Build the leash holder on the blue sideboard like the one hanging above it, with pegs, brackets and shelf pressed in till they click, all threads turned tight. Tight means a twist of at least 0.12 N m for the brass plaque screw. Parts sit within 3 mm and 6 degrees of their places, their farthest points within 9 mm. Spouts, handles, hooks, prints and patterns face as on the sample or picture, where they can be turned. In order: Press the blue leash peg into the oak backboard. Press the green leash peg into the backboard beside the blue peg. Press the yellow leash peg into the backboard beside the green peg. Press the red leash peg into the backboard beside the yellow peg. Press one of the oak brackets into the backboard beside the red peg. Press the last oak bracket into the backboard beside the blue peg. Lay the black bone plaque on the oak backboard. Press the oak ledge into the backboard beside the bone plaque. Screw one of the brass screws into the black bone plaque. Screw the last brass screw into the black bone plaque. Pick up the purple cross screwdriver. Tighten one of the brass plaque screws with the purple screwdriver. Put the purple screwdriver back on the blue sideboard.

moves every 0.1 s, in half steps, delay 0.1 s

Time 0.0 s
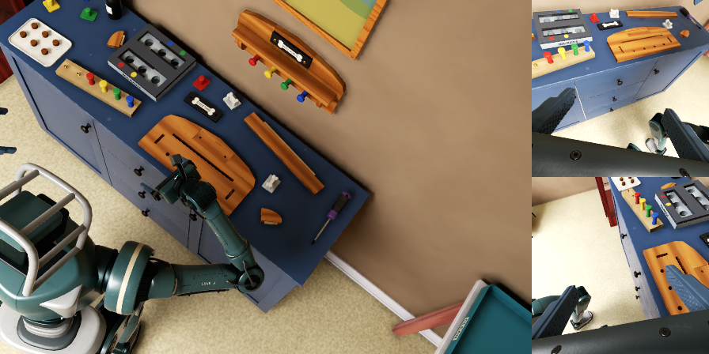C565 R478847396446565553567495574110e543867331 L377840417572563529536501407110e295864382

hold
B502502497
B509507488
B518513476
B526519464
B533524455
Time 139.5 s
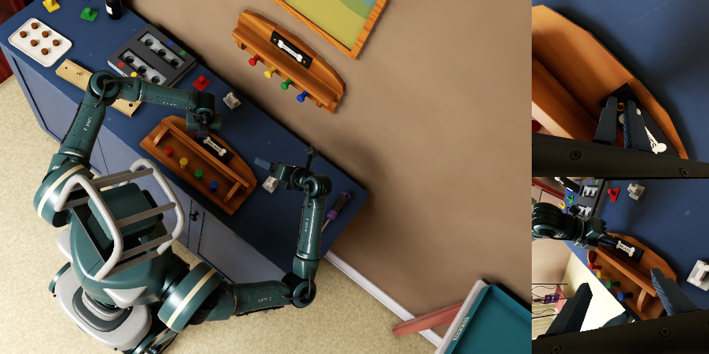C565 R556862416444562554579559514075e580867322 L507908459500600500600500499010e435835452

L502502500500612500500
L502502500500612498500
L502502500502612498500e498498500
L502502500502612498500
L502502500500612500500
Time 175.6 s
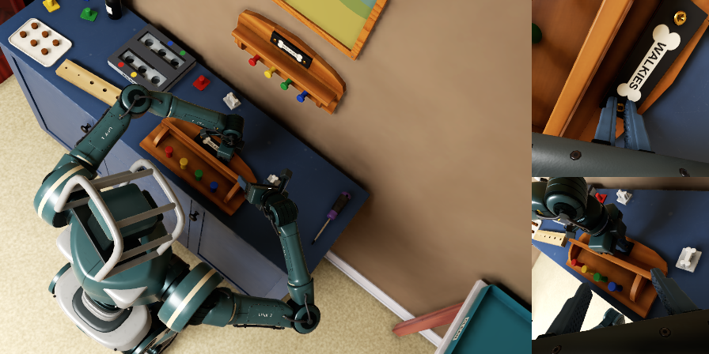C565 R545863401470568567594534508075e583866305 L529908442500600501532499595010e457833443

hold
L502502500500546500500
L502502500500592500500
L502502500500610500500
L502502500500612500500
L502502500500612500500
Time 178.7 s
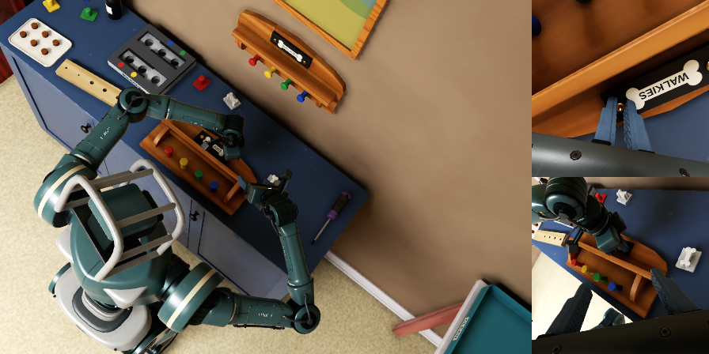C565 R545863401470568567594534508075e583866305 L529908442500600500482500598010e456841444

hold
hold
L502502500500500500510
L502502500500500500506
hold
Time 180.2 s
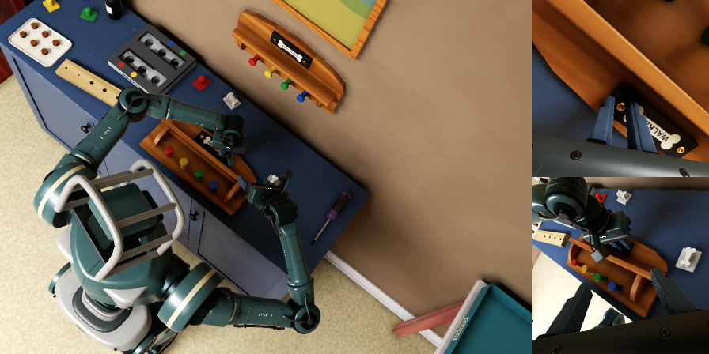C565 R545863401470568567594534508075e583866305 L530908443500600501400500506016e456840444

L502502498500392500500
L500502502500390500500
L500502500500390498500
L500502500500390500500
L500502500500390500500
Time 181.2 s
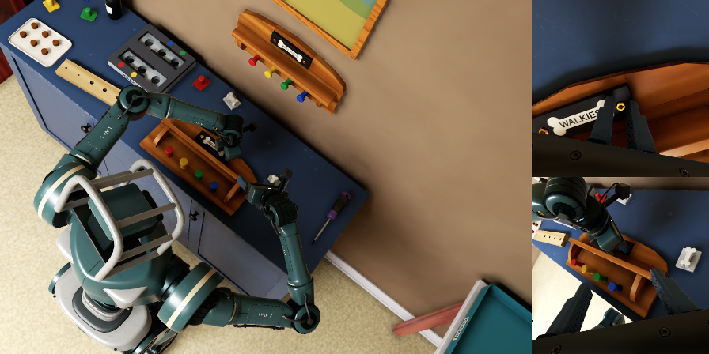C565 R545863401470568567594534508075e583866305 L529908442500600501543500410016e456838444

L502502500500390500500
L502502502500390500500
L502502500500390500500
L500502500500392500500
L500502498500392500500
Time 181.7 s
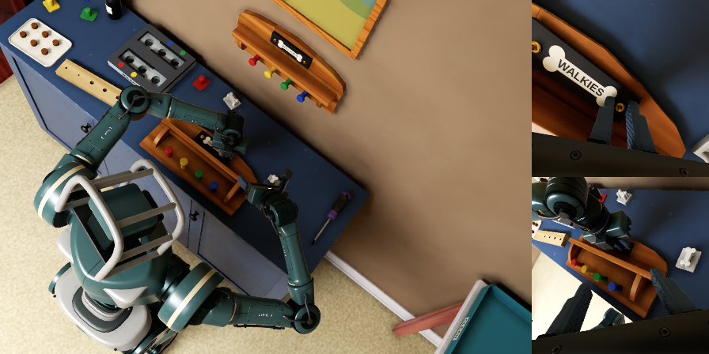C565 R545863401470568567594534508075e583866305 L530908443500600500600500492016e457837444

L500502500500390500500
L500502498500390500500e500488498
L500502498500390500500
L500502498500392500500
L502502498500416500500
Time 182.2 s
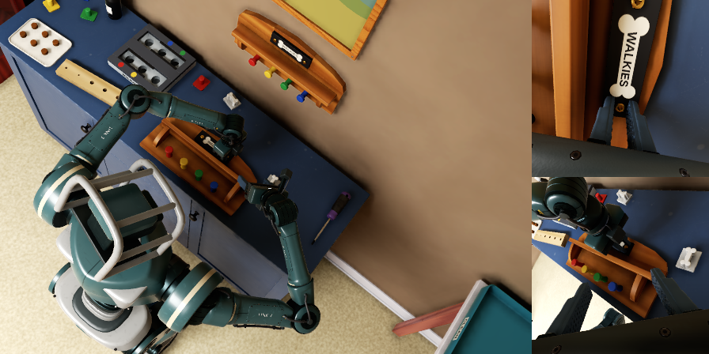C565 R545863401470568567594534508075e583866305 L529908442500600501557499582016e457835444

L502502500500460500500
L502502502500490500484
hold
L500502500
hold
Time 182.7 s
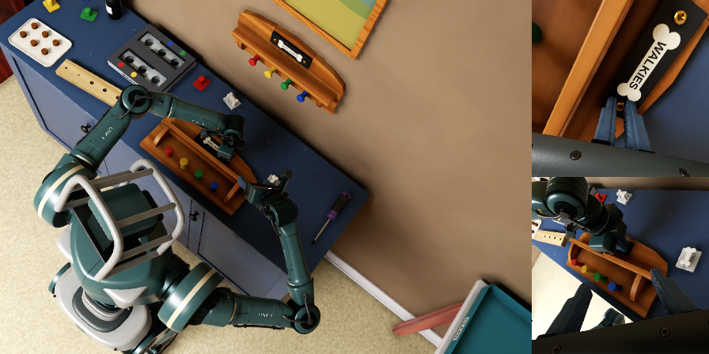C565 R545863401470568567594534508075e583866305 L530908442500600500532500595010e457834443

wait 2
L500502500500546498500
L500502500500592498500
L500502500500608500500
L500502500500612500500
L500502500500614500500
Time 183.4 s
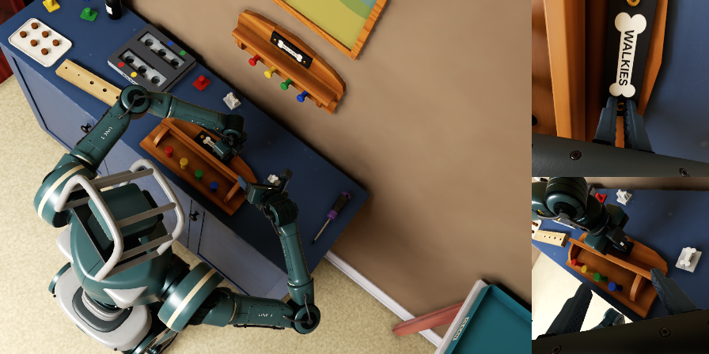C565 R545863401470568567594534508075e583866305 L530908442500600500576500565010e457835444

L500502500500612500500
L500502500500610500500
L500502500500612500500
L500502500500610500500
L500502500500612500500
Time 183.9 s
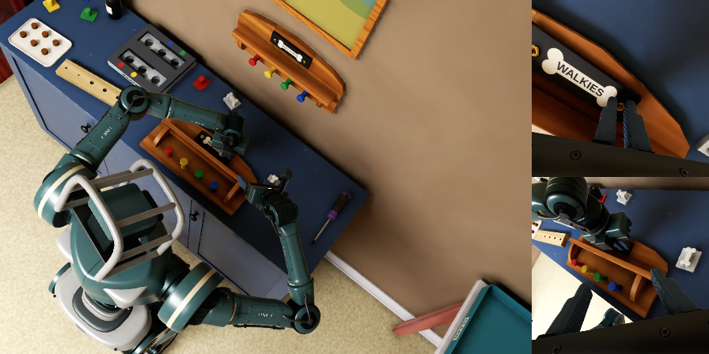C565 R545863401470568567594534508075e583866305 L529908442500600501594500467010e456837444

L500502500500610500500e498498500
L500502500500610500500
L500502500500610500500
L502502500500608500500
L502502500500610500500
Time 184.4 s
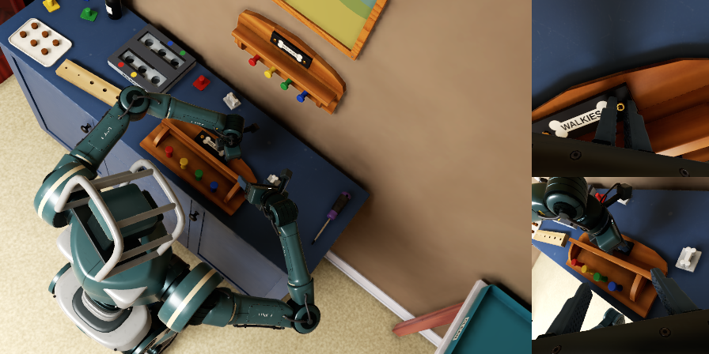C565 R545863401470568567594534508075e583866305 L529908442500600500519500402010e456838444

L502502500500610500500
L502502500500610500500
L502502500500608500500
L502502500500610500500
L502502500500610500500
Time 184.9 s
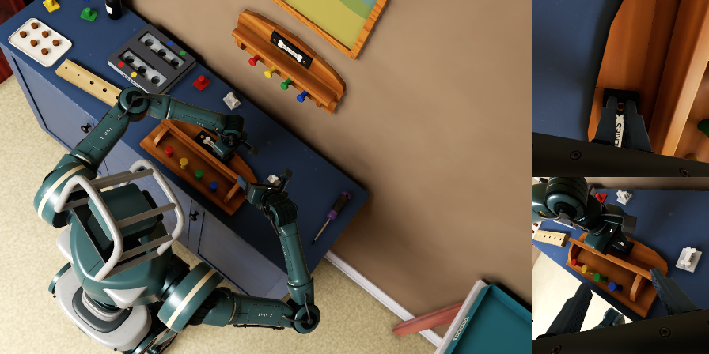C565 R545863401470568567594534508075e583866305 L529908442500600500425500434010e456840444

L502502500500612500500
L502502500500610500500
L502502500500608500500e500496500
L500502500500608500500
L500502500500610500500
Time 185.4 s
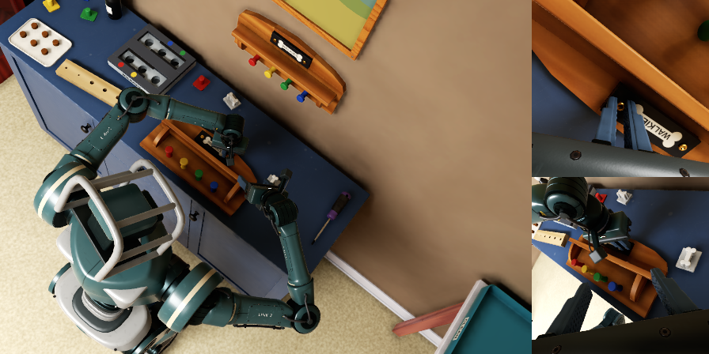C565 R545863401470568567594534508075e583866305 L529908442500600500405500531010e456840444

L502502500500610500500
L502502500500610500500
L502502500500602500500
L500502500500564500500
hold
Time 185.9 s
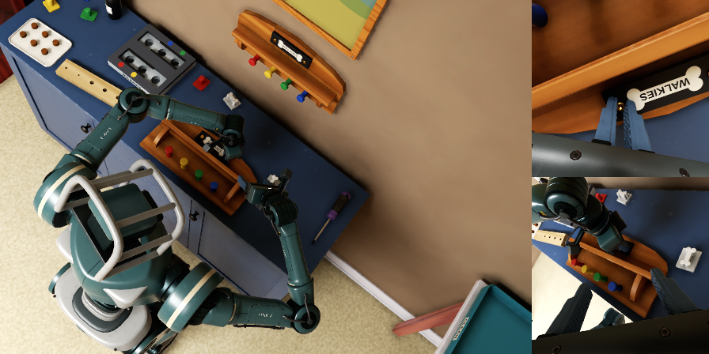C565 R545863401470568567594534508075e583866305 L529909442500600500477500597010e456841444

hold
L500502500500502500500
hold
hold
L500502500500500500510
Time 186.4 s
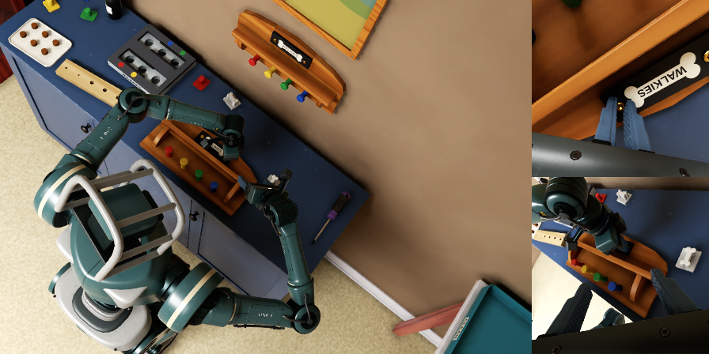C565 R545863401470568567594534508075e583866305 L529909442500600500487500599010e456841444

L500502500500500500506
hold
hold
L500502502500492500500
L500502502500456500500
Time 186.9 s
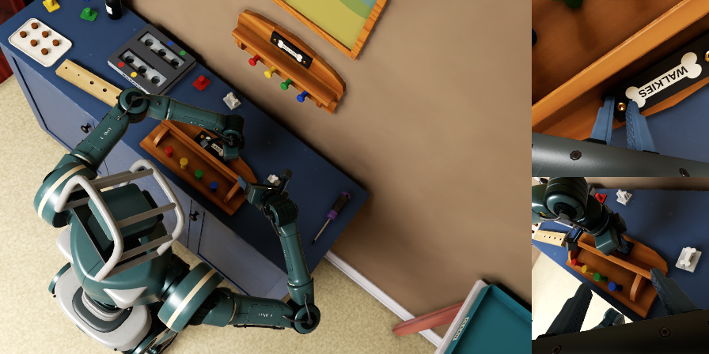C565 R545863401470568567594534508075e583866305 L530909442500600500487500599016e456841444

L500502502500418500500
L500502502500402500500
L500502502500400500500
L500502500500400500500
L500502502500398500500e502492500
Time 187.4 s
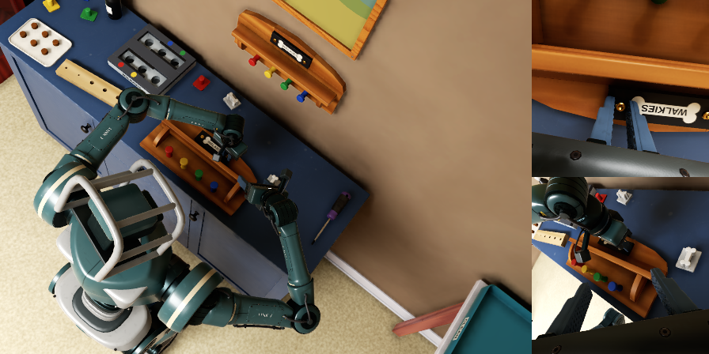C565 R545863401470568567594534508075e583866305 L530909442500600500420500560016e456841444

L500502502500400500500
L500502500500398500500
L500502502500398500500
L500502500500400500500
L500502500500400500500
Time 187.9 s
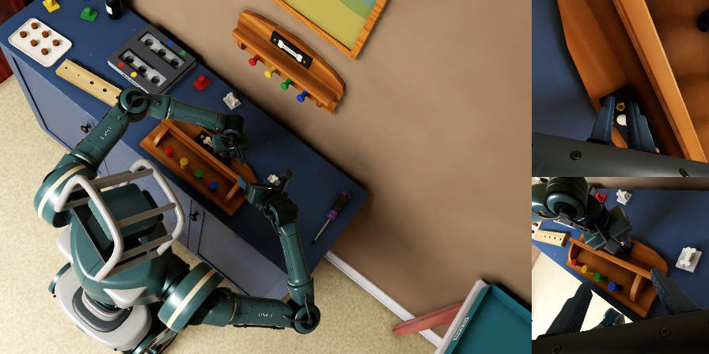C565 R545863401470568567594534508075e583866305 L530908442500600500405500469016e456840444

L500502500500398500500
L500502502500398500500
L500502502500400500500
L500502500500400500500
L500502498500400500500
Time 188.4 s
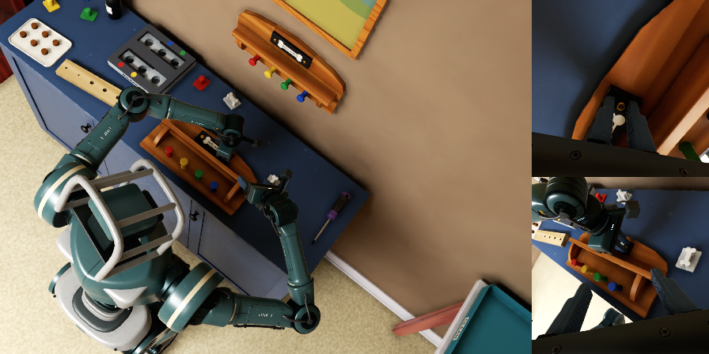C565 R545863401470568567594534508075e583866305 L530908443500600500471500404016e456840444

L500502498500400500500e502490498
L500502500500398500500
L502502500500398500500
L502502500500406500500
L500502500500442500500
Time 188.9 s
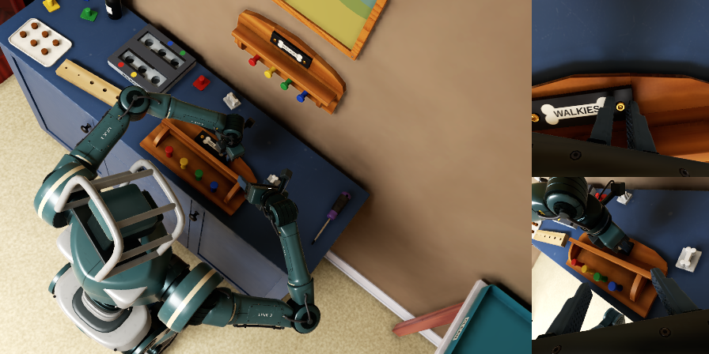C565 R545863401470568567594534508075e583866305 L530908443500600500561500421016e456838444

hold
L500502500500498500500
L500502500500500500484
hold
hold
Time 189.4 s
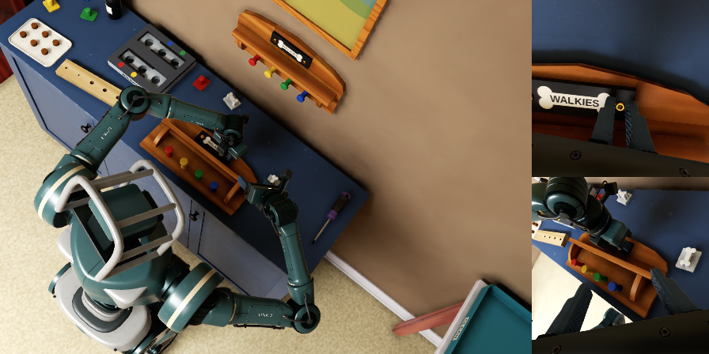C565 R545863401470568567594534508075e583866305 L530908442500600500574500432012e456838444

hold
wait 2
L500502500500544500500
L500502500500586500500
L500502500500602500500
L500502500500604500500
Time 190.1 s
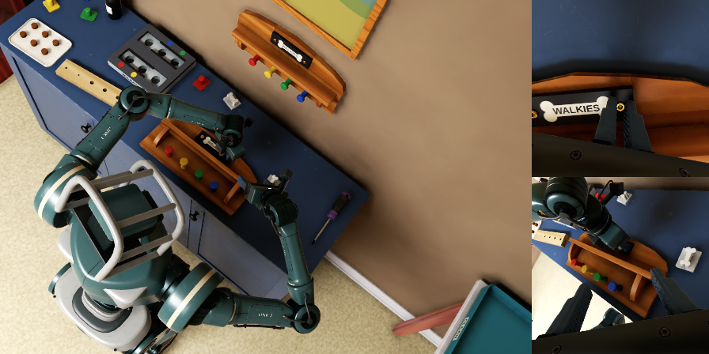C565 R545863401470568567594534508075e583866305 L530908442500600500550500413010e456838444

L500502500500604500500
L500502500500604500500
L500502500500602500500
L500502500500602500500
L500502500500604500500e500500500
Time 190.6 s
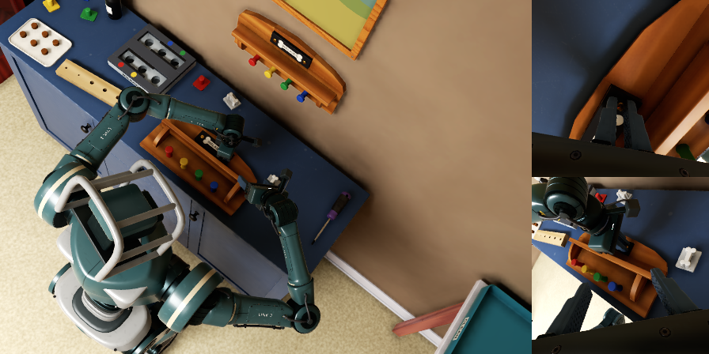C565 R545863401470568567594534508075e583866305 L530908442500600500457500410010e456840444

L500502500500606500500
L500502500500604500500
L500502500500604500500
L500504500500604500500
L500504500500604500500
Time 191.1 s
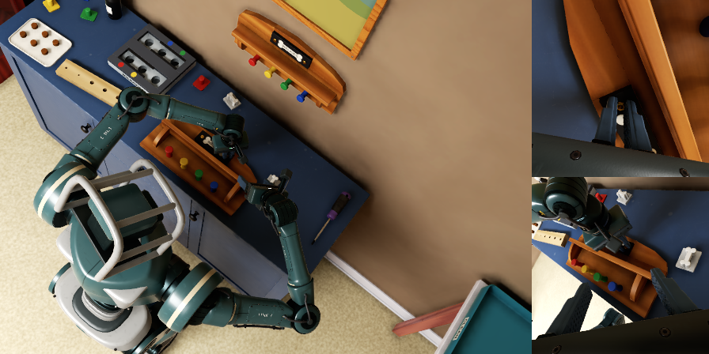C565 R545863401470568567594534508075e583866305 L530908442500600500401500483010e456840444

L500504500500604500500
L502504502500604500500
L502504500500602500500
L500504500500604500500
L500504500500604500500
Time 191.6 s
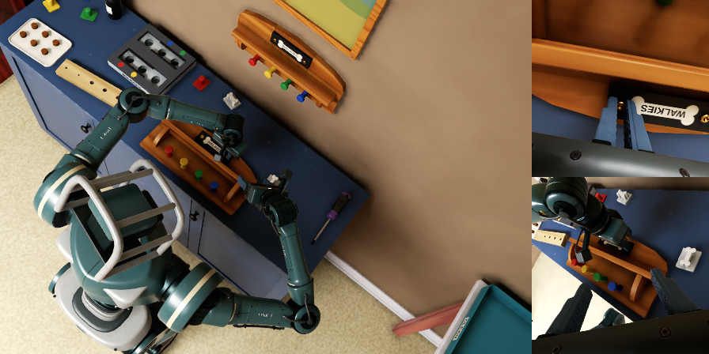C565 R545863401470568567594534508075e583866305 L530908442500600500429500571010e456841444

L500504500500598500500e500496500
L500504500500564500500
hold
hold
hold
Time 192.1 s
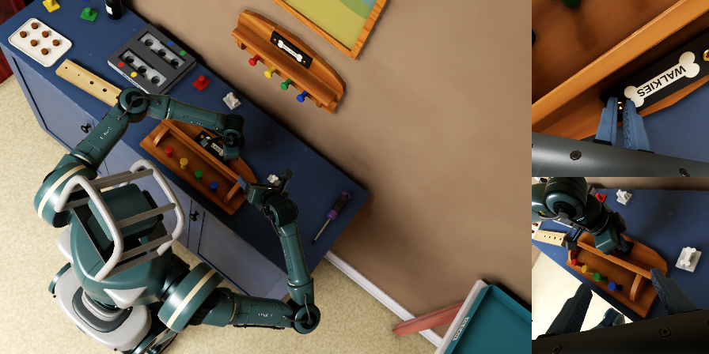C565 R545863401470568567594534508075e583866305 L530908442500600500488500599009e456841444

R530508502492504500478 L500504500500500500510
R562518503486510497500
R586526505482514497500
R600530503480514495500
R606532504478516495500
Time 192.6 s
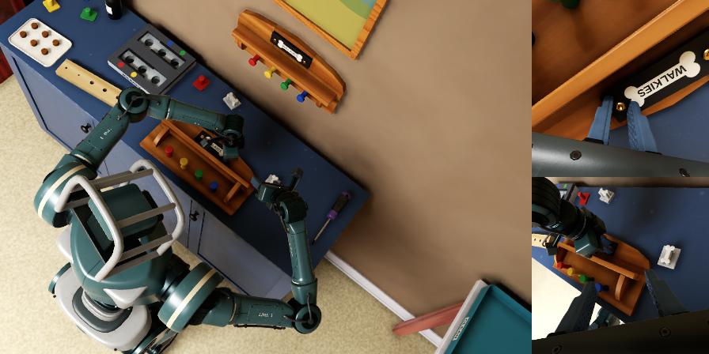C565 R557866402475574562594533499057e583864305 L529908442500600500488500599020e456841444

R608534504478518495500
R608536504478518493500
R606538504478518491500 L500500500
R606540504478520491500 L502490500500496498500
R606542502480520491500 L502478500498492498500
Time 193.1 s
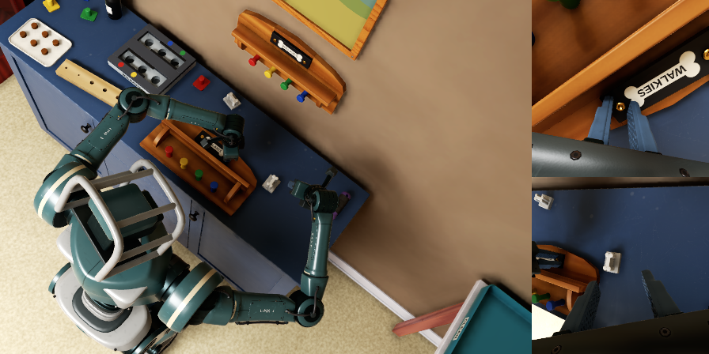C565 R587875403488586549594526478053e584861309 L529908442500600500488500599020e456841444

R602546504482520491500 L500470500496486496500
R596550503482520491500 L498470502494478494500
R588552505485520489500 L496466504490472491500
R578554504487518489500 L494464508488468491500
R562554503489516489500 L491466510486466491500
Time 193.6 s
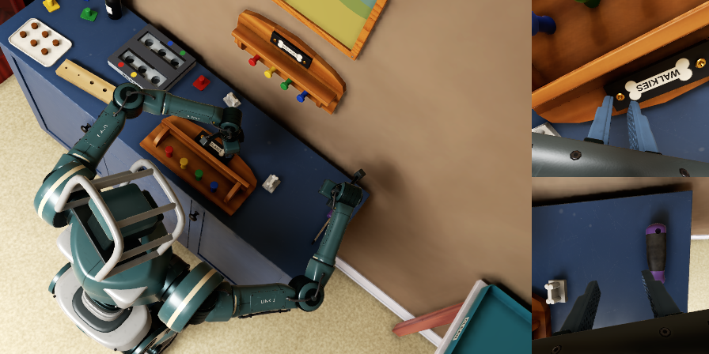C565 R614888404503594534589513457053e584859319 L529901443505600496472505596020e452838446

R550554503488514491500 L487468513486464493500
R536550504490512491500 L483470515486466493500
R524546503492510492500 L481472517484466493500
R512536503494506494500 L479474519484466495500
R506526502498504498500 L479478519484468495500
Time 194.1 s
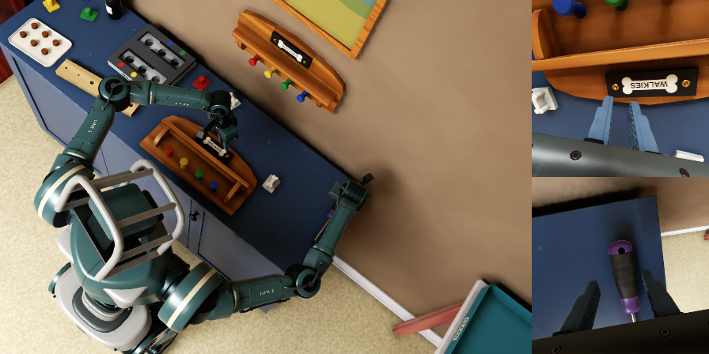C565 R627902404514596523584501445053e582860327 L525892446516598487444520580020e442836450

R502514500500504498500 L487486511490482497500
L496496504496494500500
R500500500
hold
R500502502 L498500502500498500500
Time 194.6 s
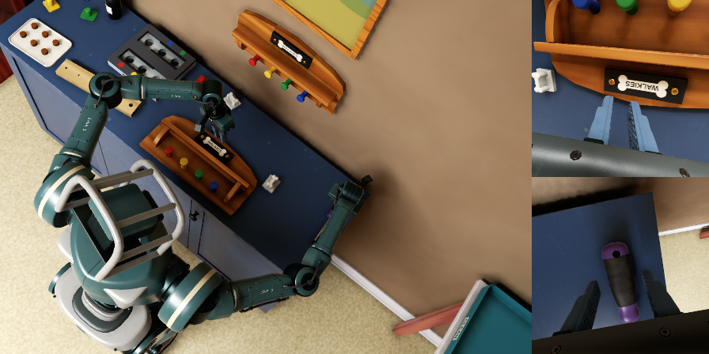C565 R628906404516596522582499443053e581861328 L522889449520596482433527569020e437837452

R504516504500500502500 L489492509494486498500
R506530508 L481484519486474497500
R506534508 L477482523480468497500
R504532504 L477484523480466497500
R500526502 L475484523480468497500
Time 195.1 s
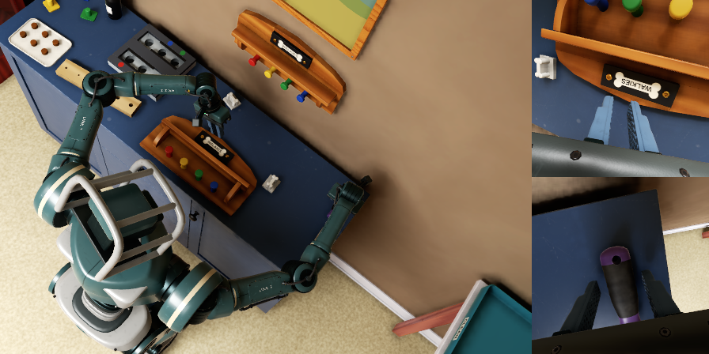C565 R629911406515596522582500443053e580862331 L519886452525594477423534554020e431837453

R498520500 L475486521482470499500
R500512500 L485492513488482499500
hold
hold
R500512500500500502460
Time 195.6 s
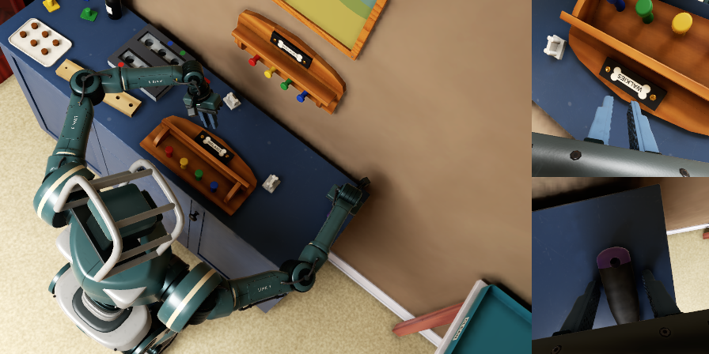C565 R629914406516596522582500443054e579863331 L514883456533590471415541532020e424838454

R500512500500500502460
R500512500500500502460
R496512502500500502460
R496512502500500502463
hold
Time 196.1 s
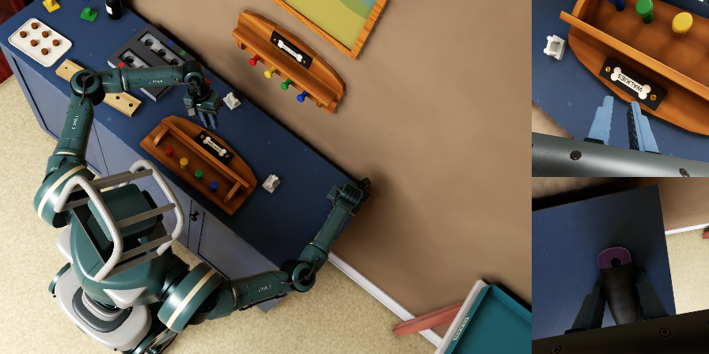C565 R629914406516596522582500443036e580863331 L514883456532590471415541532020e424838454

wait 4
L502502502
hold
hold
hold
R496492502 L491494512490486501500
R496470502 L479488521480472501500
R498448504 L473486527478468501500
R494440504e502486502 L473486525478470501500e470498500
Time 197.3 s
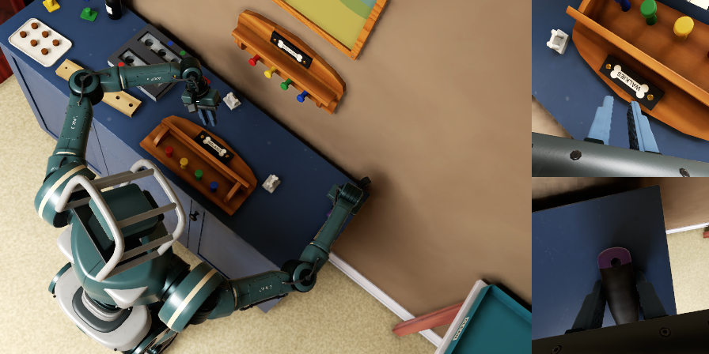C565 R629912406515596522582500443036e580862331 L512882459535588468412542520020e421839454

R488446505e504482500 L475488525476470501500
R479450509e504482500 L475488525476470503500
R473452511e504484502 L473490525476472503500
R467456514500498502500 L473490525474472503500
R467462514502492506500 L473490525474472505500
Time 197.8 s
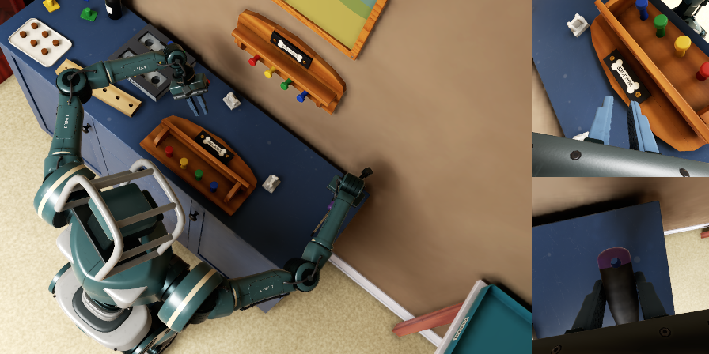C565 R624897408515596522582500443036e581858331 L505879466544581461410542485020e414839454

R467470516505486510500 L475490523474474505500
R461468520509478515500 L475490525474474505500
R449462523511474519500 L473490527472474506500
R440460527515472519500 L473488525472476506500
R438464527517472519500 L473490525472476506500
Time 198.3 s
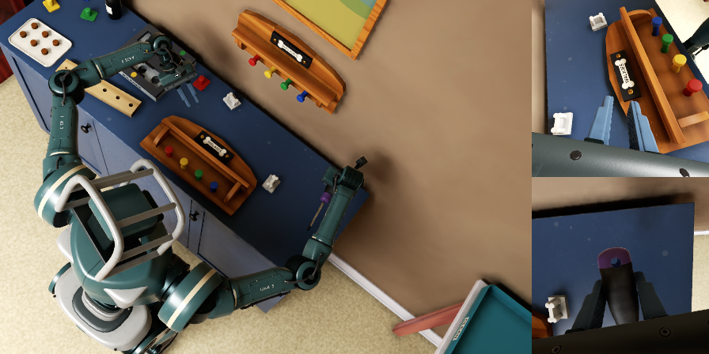C565 R614887413501596529589513457036e581855332 L497876472552571453417529453020e409841453

R438466527517472517500 L475490525472478506500
R436466529519472517500 L475490525472478506500
R434468528521472517500 L477490521474480507500
R434470528521472517500 L481492517478484507500
R434472530521474515500 L485494513484490505500
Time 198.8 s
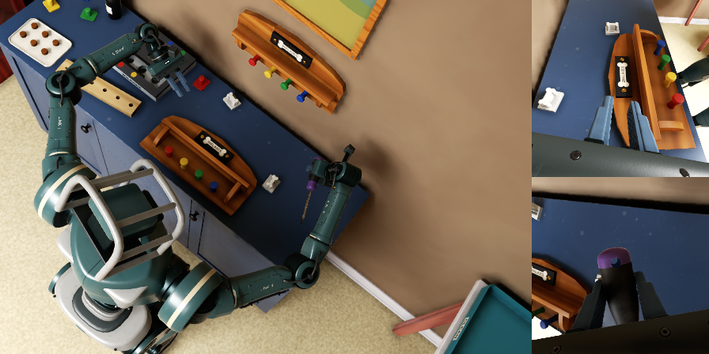C565 R596878421476587542593533486036e580857334 L490873479559561447428509431020e407842453

R436472531523476513500 L489496509490494503500
R434472528525476513500
R434474528527476514500 L500500500498498500500
R434474528527478514500 L500500500
R434474528527480514500
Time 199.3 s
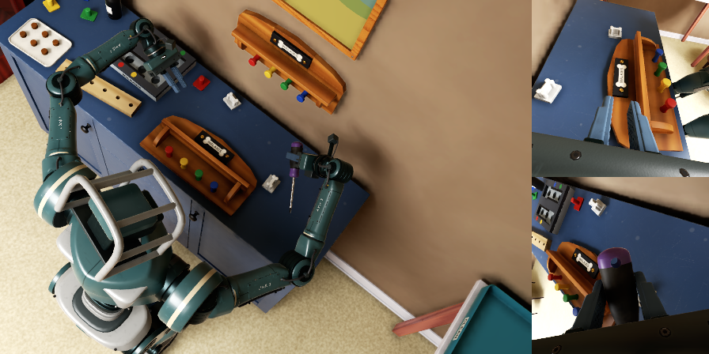C565 R578870429454571552588544518036e578861336 L488872481561557445433500426020e407842453

R434476528529480514500
R436478529531482512500e477536517
R434478528531484512500
R434478528532484510500
R436478529534486510500
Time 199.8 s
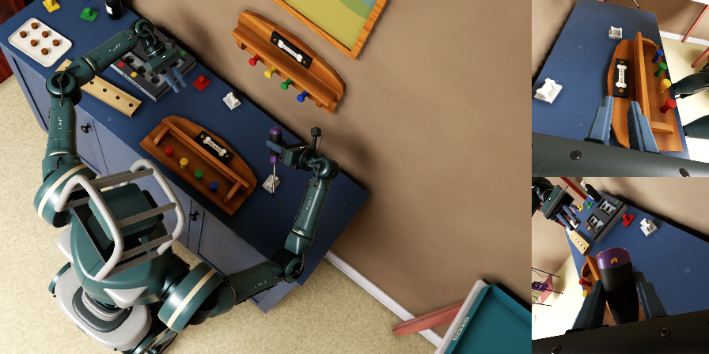C565 R559863437436549559577545546036e573870340 L487872481561557445433500426020e407842453

R436480527534488510500
R434482526534488510500
R434482528536490510500
R436484529536492510500
R438484527536494510500
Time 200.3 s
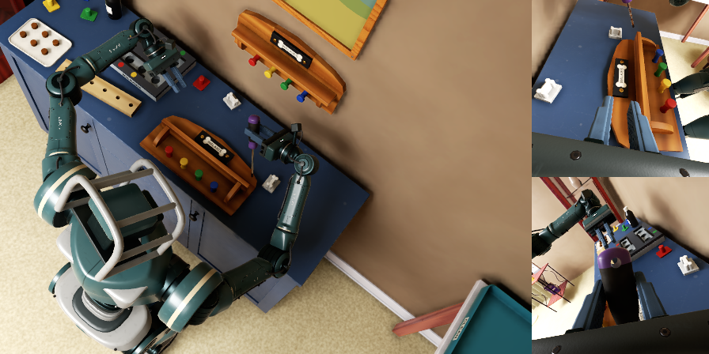C565 R541858445425522562566532568036e564879345 L487872481561557445433500426020e407842453

R436486527536494510500
R436488527536496510500
R438490527534498510500
R443492525532500510500
R451496519528500508500
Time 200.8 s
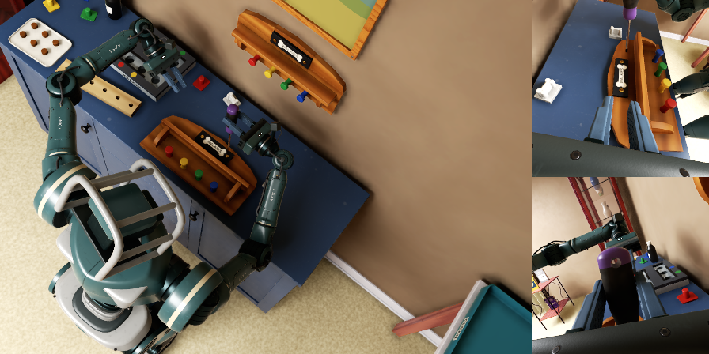C565 R523854452421494561560513579036e551888352 L487872481561557445433500426020e407842453

R461498516524500505500
R463500516516500505500e459512516
R461506516508500502500e463510514
R459512516
R461518516
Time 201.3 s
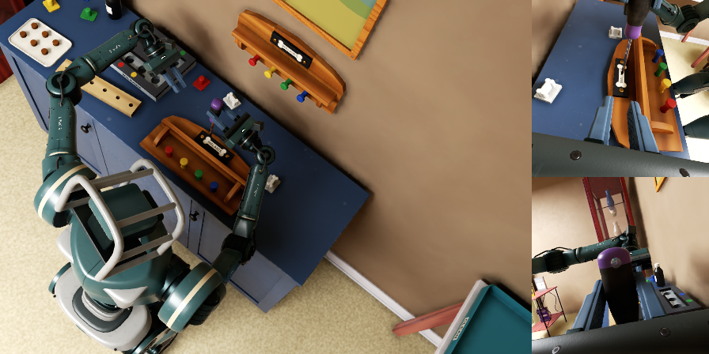C565 R512854457422478558560501580036e538893356 L487872481561557445433500426020e407842453

R473520513
R484520507
R494512502
hold
hold
